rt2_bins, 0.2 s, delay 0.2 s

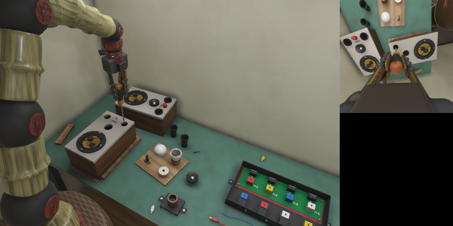R 552 221 311, -2 1 -100, -100 7 2, 31. Base. Camera -30 -477 954, 61 45 -65, 59 -81 0

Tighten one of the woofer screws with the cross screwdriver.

0 118 127 132 128 128 213 254 128 128 128
